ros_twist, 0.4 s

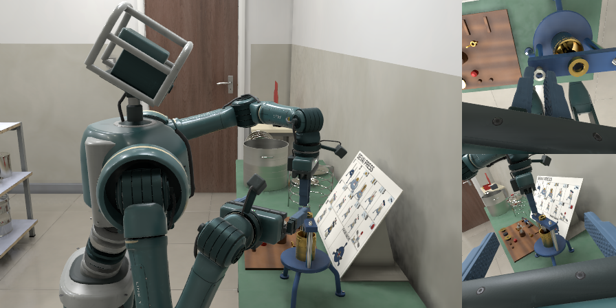R 301 -279 324, 60 79 -7, 80 -61 -3, 110. L 450 -21 237, 0 0 -100, -49 -87 0, 14. Base. Camera 88 -1098 655, 15 96 -26, 99 -15 0

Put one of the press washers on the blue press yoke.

right_twist: {linear: {x: 0.000, y: 0.000, z: 0.000}, angular: {x: 0.00, y: 0.00, z: 0.00}}
right_gripper: {position: 0.110}
left_twist: {linear: {x: 0.004, y: -0.002, z: -0.024}, angular: {x: 0.00, y: 0.00, z: 0.00}}
left_gripper: {position: 0.011}
cmd_vel: {linear: {x: 0.000, y: 0.000}, angular: {z: 0.000}}
